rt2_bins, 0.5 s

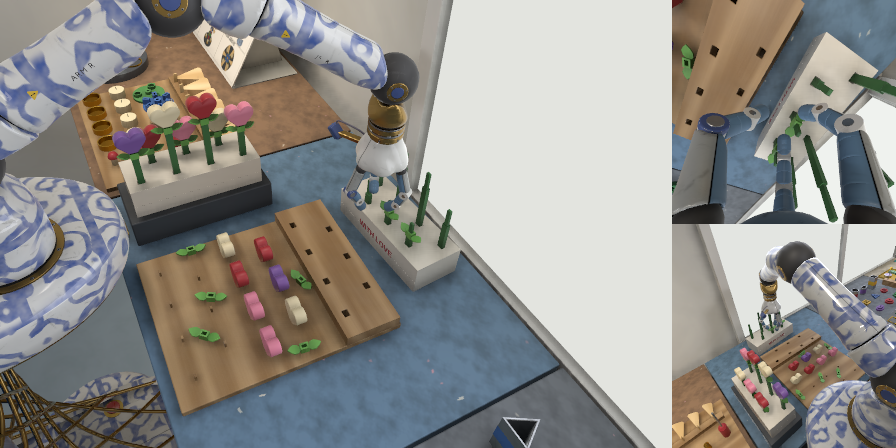R 634 -132 126, 1 6 -100, 100 -4 1, 39, tips 0 -28 147, 24 14 147, -23 14 147. Base. Camera 162 -695 792, 40 58 -71, 84 -54 4

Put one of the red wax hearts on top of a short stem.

0 46 156 127 121 128 120 175 128 128 128 128 128 128 128 128 128 128 128 128
